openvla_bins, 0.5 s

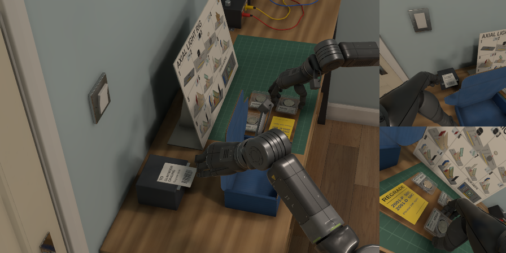R 301 -71 1914, 7 70 71, -95 -17 27, 59, tips 15 10 124, 21 84 125, 4 84 125, -13 83 122, -27 80 109. L 89 84 1472, 15 32 93, 97 10 -20, 96, tips 15 12 123, 21 -106 124, 4 -106 125, -13 -107 122, -28 -104 102. Base. Camera 1257, -5 -75 -66

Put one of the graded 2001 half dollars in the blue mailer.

121 126 97 128 128 128 117 128 128 128 128 128 128 128 128 128 128 128 128 128 128 128 128 128 128 128 128 128 255 128 128 128 128 128 128 128 128 128 128 128 128 128 128 128 128 128 128
